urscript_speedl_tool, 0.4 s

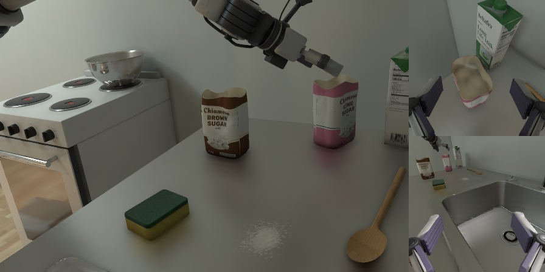R -400 264 132, 89 7 45, 45 4 -89, 96. L 237 179 770, 81 56 19, 23 0 -97, 96. Camera 1272, -4 37 93, 99 11 0

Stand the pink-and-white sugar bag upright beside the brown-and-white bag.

speedl(in_tool([0.000, 0.000, 0.000, 0.00, 0.00, 0.00]), a=5) # right
rq_move(0) # right
speedl(in_tool([-0.059, 0.002, 0.102, 0.03, 0.01, -0.04]), a=5) # left
rq_move(0) # left
